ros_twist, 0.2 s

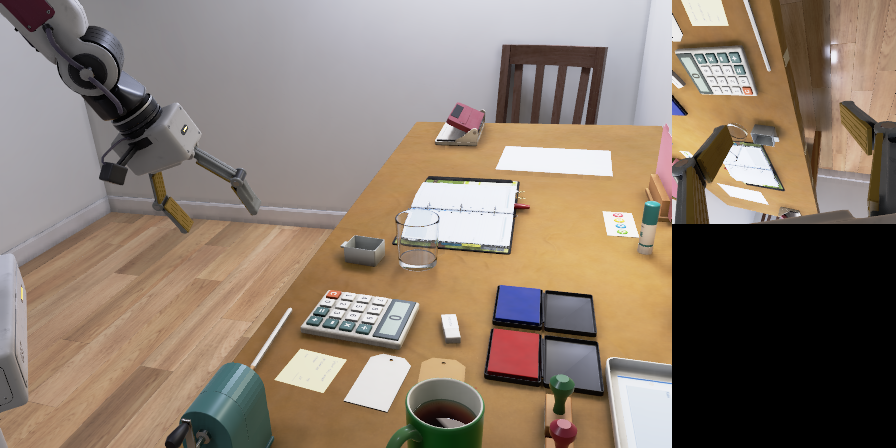R 443 26 183, 46 5 -88, -67 68 -31, 119. Camera 257 -791 519, 39 83 -41, 89 -45 -6

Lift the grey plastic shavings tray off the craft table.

twist: {linear: {x: 0.043, y: 0.028, z: -0.013}, angular: {x: -0.16, y: -0.17, z: 0.23}}
gripper: {position: 0.119}
